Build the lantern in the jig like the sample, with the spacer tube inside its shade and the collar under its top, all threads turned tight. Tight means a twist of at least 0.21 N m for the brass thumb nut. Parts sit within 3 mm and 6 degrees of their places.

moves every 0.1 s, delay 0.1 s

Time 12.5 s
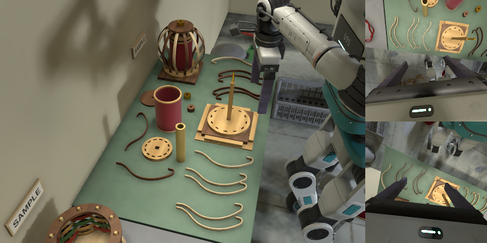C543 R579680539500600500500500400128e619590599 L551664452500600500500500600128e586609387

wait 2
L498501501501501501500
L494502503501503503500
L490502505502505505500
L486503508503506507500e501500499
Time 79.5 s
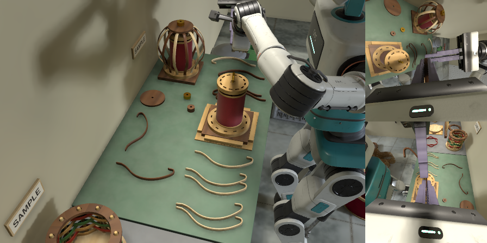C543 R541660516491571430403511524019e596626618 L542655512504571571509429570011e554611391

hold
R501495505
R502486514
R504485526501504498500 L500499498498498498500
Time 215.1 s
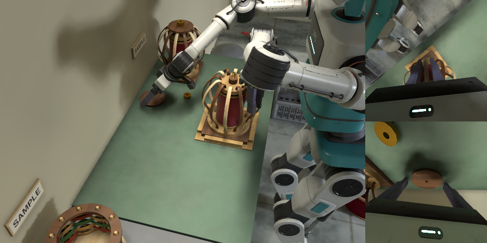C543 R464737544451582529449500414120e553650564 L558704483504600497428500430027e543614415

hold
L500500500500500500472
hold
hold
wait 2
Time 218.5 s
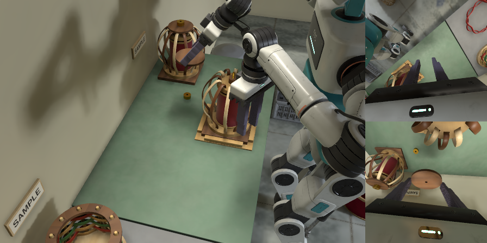C543 R507671519446581521463500407099e567605576 L540673426500600501428501430040e577626364

R541478477500497499500e509479489
R541477476500497499500e510478487 L499500499
R541477476500497499500
R540479477500497499500
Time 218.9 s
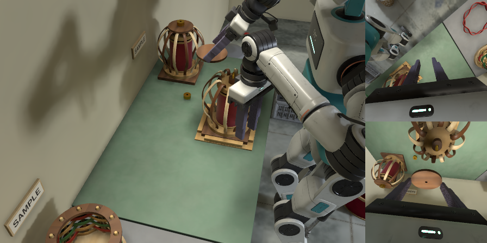C543 R525661509446582518468500405099e571596571 L540674425500600500428500430040e577626363

R540482477500496500500
R532492481500497500500
R517507490500498499500
R506513496
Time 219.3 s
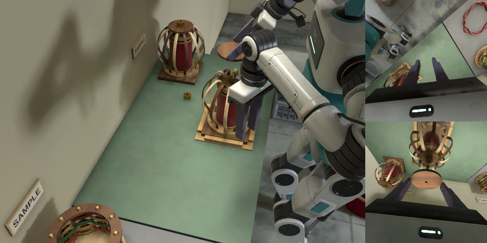C543 R539658502445582516472501404099e573591565 L540674425500600500428500430040e577626363

R501508499 L499500501
R500502499
hold
hold
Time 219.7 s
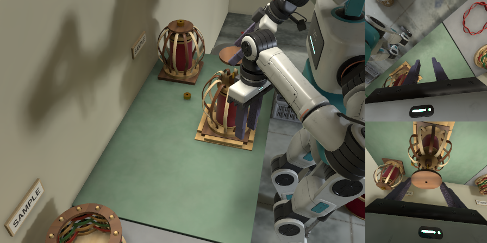C543 R539660501445582516473501404099e572592564 L540673425500600500428500430040e577626363

hold
R500510500
R501520500
R501525500
R501525499e494506494
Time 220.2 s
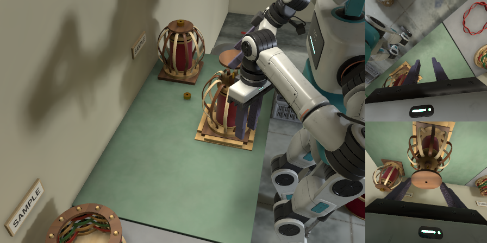C543 R539666501445582516472500404099e570594563 L540674425500600500428500430040e577626363

R500519499e496504495
R500513500
R500510500
R500509500
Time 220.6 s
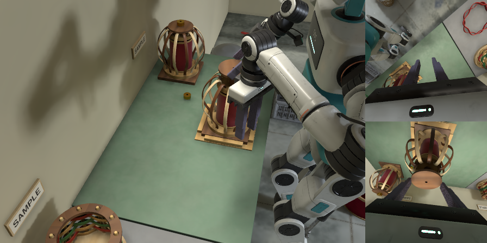C543 R539674501445582516473500404099e568596561 L540674425500600500428500430040e577626363

R500511500
R500514500
R500514500
R500510500
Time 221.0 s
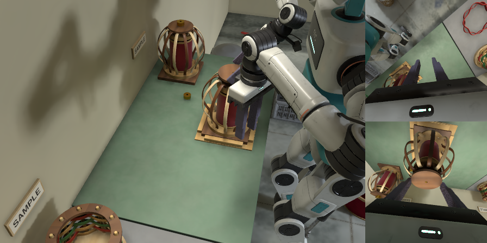C543 R539679501445582516472501404099e566598560 L540674425500600500428500430040e577626363

hold
R500501500
hold
hold
R500501500500500500525
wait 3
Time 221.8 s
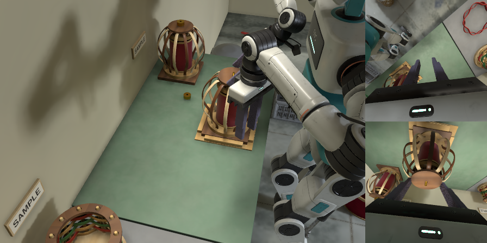C543 R539681501445582516472500404099e566599560 L540674425500600500428500430040e577626363

R500501500
hold
R500493500
R500480500
